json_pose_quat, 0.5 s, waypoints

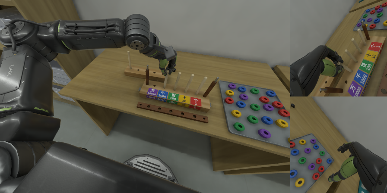R 537 -494 1009, 1 0 -100, 94 34 1, 90, tips 15 -6 124, 23 97 126, 6 100 125, -10 40 66, -21 39 60. L 474 35 936, 10 -11 -99, -81 56 -14, 1, tips 15 -38 124, 24 -57 126, 6 -50 125, -10 -43 56, -22 -42 51. Base. Camera 94 20 1223, 60 18 -78, 29 -96 0
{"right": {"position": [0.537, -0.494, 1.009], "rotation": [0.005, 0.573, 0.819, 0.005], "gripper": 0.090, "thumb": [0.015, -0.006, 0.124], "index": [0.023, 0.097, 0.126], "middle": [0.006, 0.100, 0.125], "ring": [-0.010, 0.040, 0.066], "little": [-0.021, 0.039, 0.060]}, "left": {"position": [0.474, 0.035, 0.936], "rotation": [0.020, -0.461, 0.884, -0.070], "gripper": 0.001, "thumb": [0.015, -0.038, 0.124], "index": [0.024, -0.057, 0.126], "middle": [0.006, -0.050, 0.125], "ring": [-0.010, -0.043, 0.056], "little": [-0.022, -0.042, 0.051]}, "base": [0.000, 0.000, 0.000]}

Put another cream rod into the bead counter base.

{"right": {"position": [0.522, -0.411, 0.950], "rotation": [0.007, 0.600, 0.800, 0.002], "gripper": 0.045, "thumb": [0.015, 0.018, 0.124], "index": [0.024, 0.075, 0.126], "middle": [0.006, 0.076, 0.125], "ring": [-0.010, 0.040, 0.067]}, "left": {"position": [0.475, 0.036, 0.958], "gripper": 0.025, "thumb": [0.015, -0.027, 0.124], "index": [0.023, -0.067, 0.125], "middle": [0.006, -0.066, 0.125], "ring": [-0.010, -0.041, 0.060], "little": [-0.022, -0.041, 0.054]}}
